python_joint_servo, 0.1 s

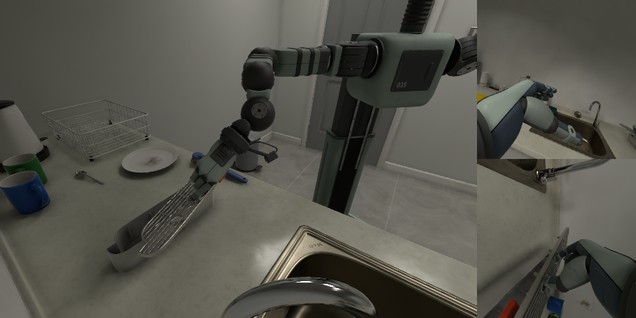R joints 90 86 90 78 59 41 -92, 410 -702 136, -29 -51 -81, 86 -51 1, 19, tips 13 18 104, 13 61 105, 5 37 53, -8 35 48. L joints 142 37 7 130 -56 12 -19, 459 51 338, 3 -97 -25, -94 6 -35, 81, tips 13 10 103, 18 -89 104, 3 -89 105, -11 -90 102. Torso joints 759. Camera 807 -674 436, -86 12 -50, 14 99 0
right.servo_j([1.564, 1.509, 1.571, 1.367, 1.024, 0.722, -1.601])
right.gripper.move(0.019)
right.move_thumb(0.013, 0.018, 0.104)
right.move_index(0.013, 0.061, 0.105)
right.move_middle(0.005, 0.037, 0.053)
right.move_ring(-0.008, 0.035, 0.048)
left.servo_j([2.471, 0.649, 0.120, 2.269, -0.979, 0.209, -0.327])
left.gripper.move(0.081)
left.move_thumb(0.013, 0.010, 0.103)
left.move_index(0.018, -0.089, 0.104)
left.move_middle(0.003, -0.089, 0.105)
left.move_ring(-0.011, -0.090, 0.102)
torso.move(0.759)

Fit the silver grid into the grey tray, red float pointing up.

right.servo_j([1.575, 1.485, 1.569, 1.266, 1.098, 0.762, -1.506])
right.gripper.move(0.004)
right.move_thumb(0.014, 0.030, 0.102)
right.move_index(0.014, 0.049, 0.103)
right.move_middle(0.005, 0.038, 0.053)
right.move_ring(-0.008, 0.035, 0.047)
